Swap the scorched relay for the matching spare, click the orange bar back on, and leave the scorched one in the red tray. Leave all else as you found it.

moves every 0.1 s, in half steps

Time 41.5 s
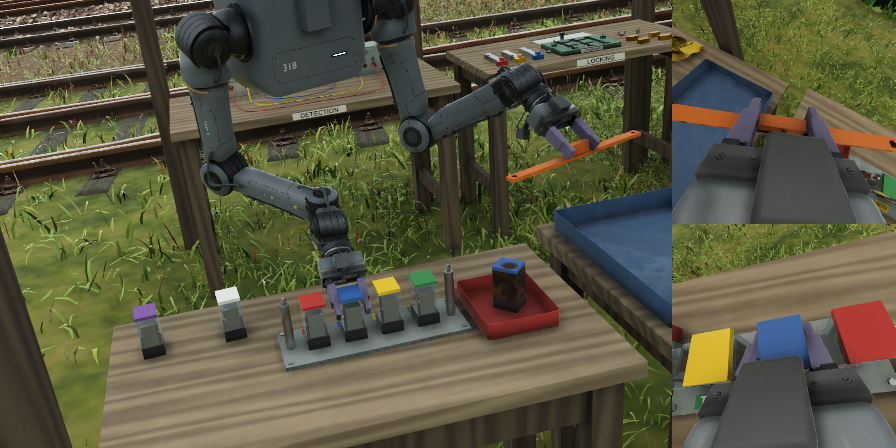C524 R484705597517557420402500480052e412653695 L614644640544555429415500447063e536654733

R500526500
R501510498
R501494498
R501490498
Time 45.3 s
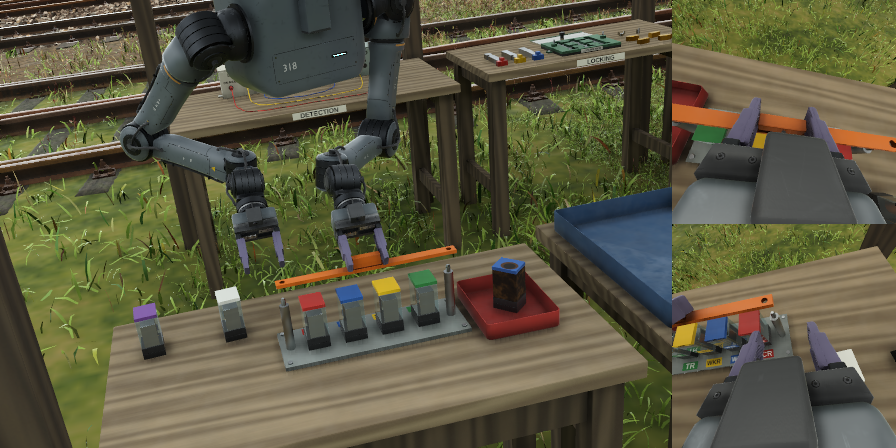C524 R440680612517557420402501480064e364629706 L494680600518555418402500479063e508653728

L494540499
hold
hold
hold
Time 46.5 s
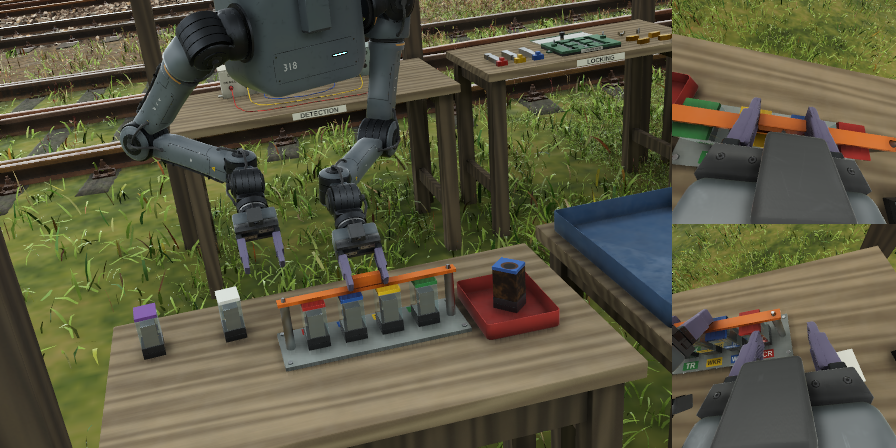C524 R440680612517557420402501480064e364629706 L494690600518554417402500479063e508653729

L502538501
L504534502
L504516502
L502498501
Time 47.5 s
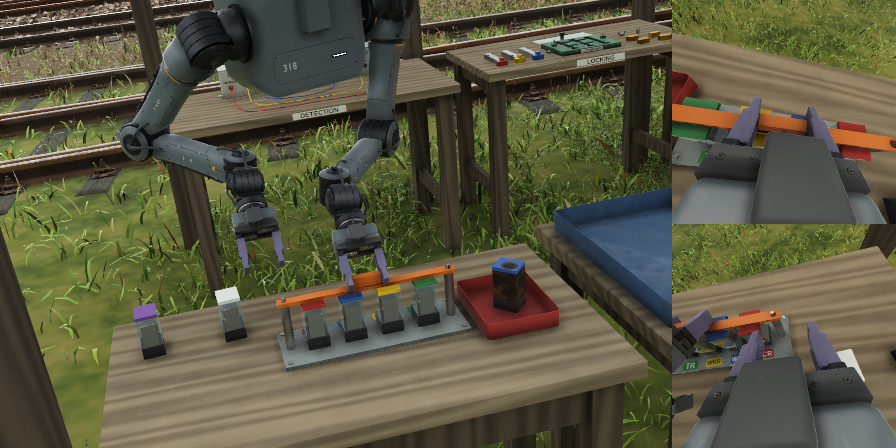C524 R440680612517557420402501480064e364629706 L494690600518554418402500479063e508653729

hold
hold
hold
L499502502503500499500
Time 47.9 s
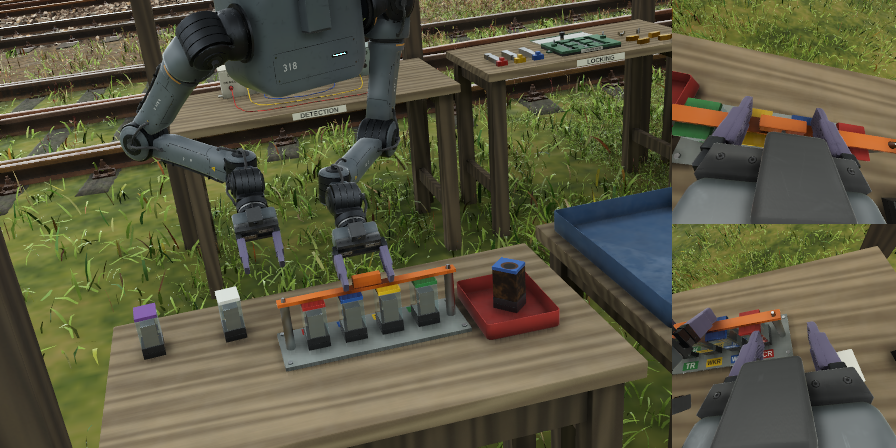C524 R440680612517557420402501480064e364629706 L494689600518554418402500478085e508653729

L500498504
L495480524
L490460548
L485446568e505506549
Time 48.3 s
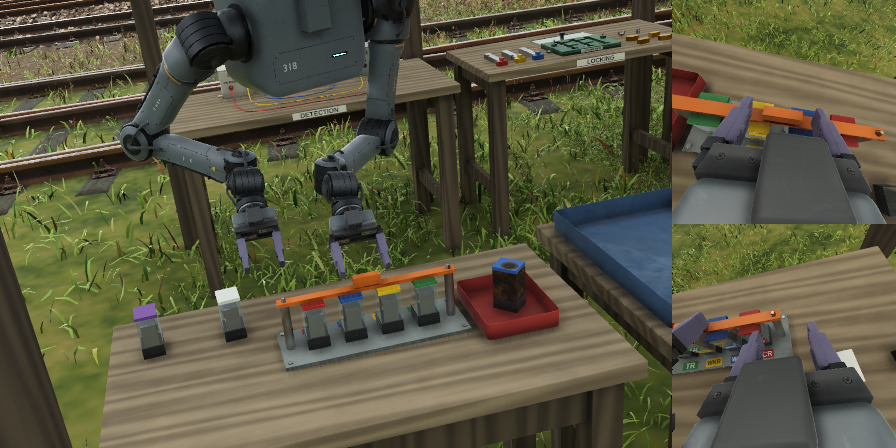C524 R440680612517557420402501480064e364629706 L493683607518555418402500479085e507654733

L485438573
L486444565
L489458550
L496478527
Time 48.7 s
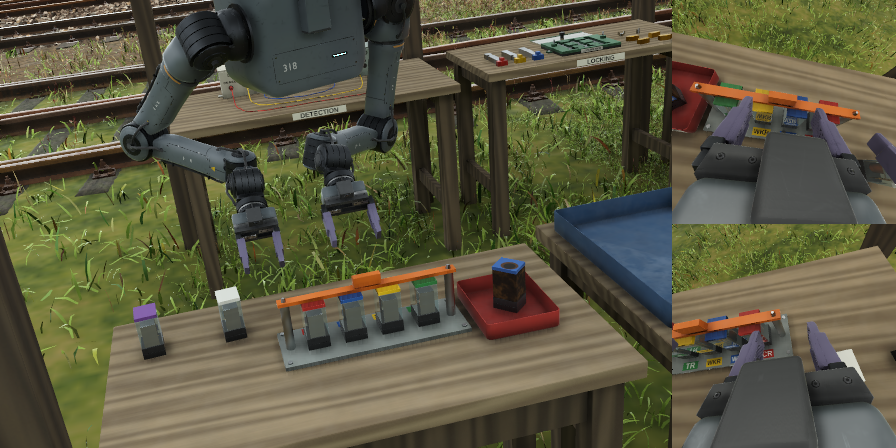C524 R440680612517557420402501480064e364629706 L490672620518555418402500479085e507654743

L498494508
hold
hold
hold
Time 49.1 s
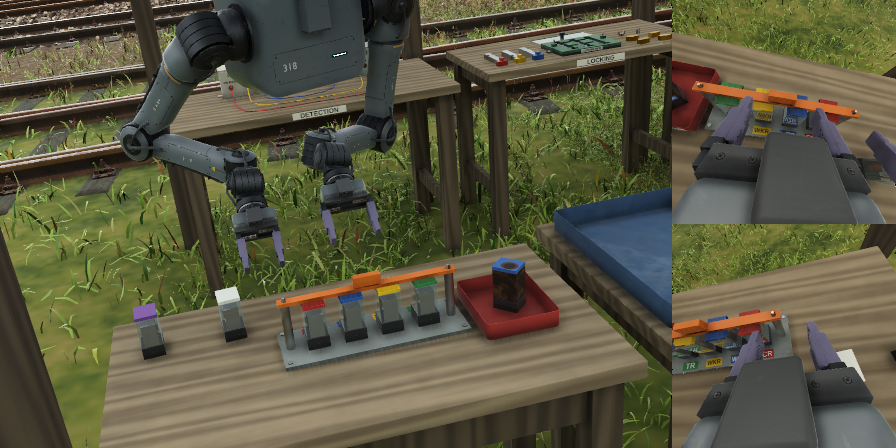C524 R440680612517557420402501480064e364629706 L490672621518555418402500479085e507654744

hold
hold
hold
hold
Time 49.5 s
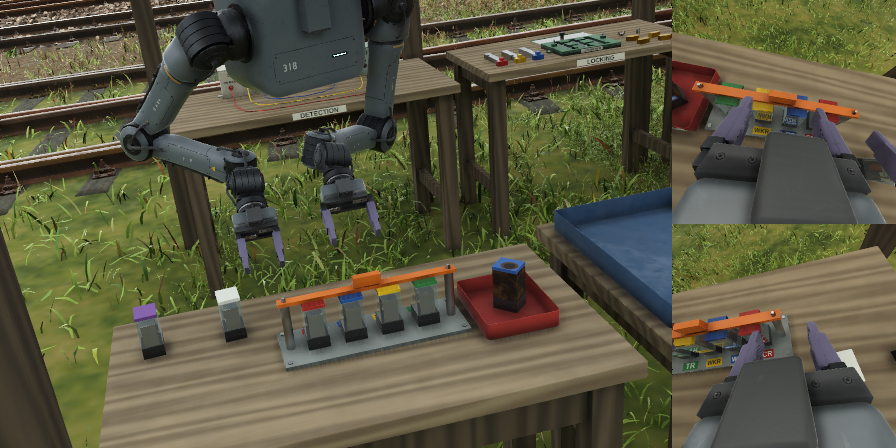C524 R440680612517557420402501480064e364629706 L490672620518555418402500479085e507654744

hold
hold
hold
hold
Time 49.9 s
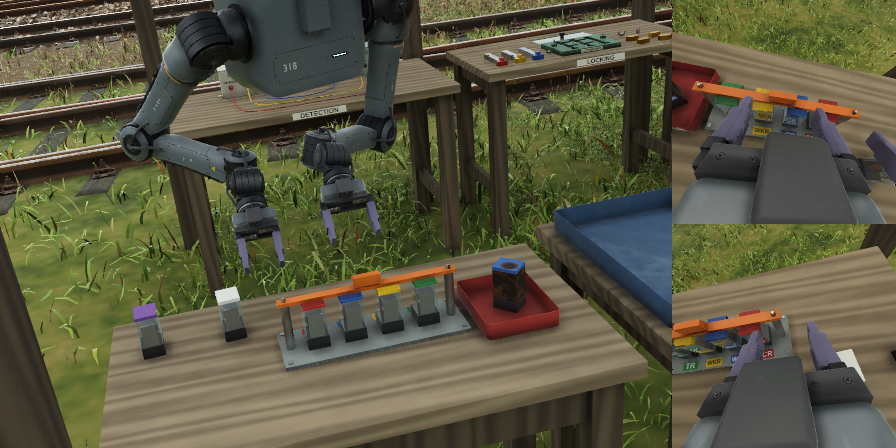C524 R440680612517557420402501480064e364629706 L490672620518555418402500479085e507654744

done
